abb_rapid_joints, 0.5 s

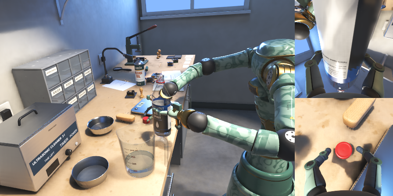R joints 88 -4 -100 52 60 -40 134, 577 128 26, 62 35 -71, 49 -87 0, 45, tips 0 -29 96, 0 27 97. L joints 12 67 -7 107 -44 18 23, 473 265 157, 82 -58 0, 58 82 0, 55, tips 0 33 96, 0 -33 97. Torso joints 336. Camera 312 976 519, 26 -88 -41, -96 -25 -7
T_ROB_R: MoveAbsJ [88.1,-3.9,-99.6,51.9,59.7,-40.5,133.6], vmax, fine, tool0;
T_ROB_R: g_MoveTo 45.4;
T_ROB_R: Set_thumb [0.0,-28.9,96.2];
T_ROB_R: Set_index [0.0,27.5,96.8];
T_ROB_L: MoveAbsJ [12.5,67.5,-6.6,107.1,-43.6,18.1,23.2], vmax, fine, tool0;
T_ROB_L: g_MoveTo 54.9;
T_ROB_L: Set_thumb [0.0,32.5,96.2];
T_ROB_L: Set_index [0.0,-33.3,97.3];
Set_torso [335.9];

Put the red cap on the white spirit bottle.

T_ROB_R: MoveAbsJ [86.5,-5.0,-99.7,49.4,59.3,-39.1,132.7], vmax, fine, tool0;
T_ROB_R: g_MoveTo 47.2;
T_ROB_R: Set_thumb [0.0,-29.5,96.2];
T_ROB_R: Set_index [0.0,28.6,96.7];
T_ROB_L: g_MoveTo 40.1;
T_ROB_L: Set_thumb [0.0,-0.2,87.2];
T_ROB_L: Set_index [0.0,14.4,76.0];
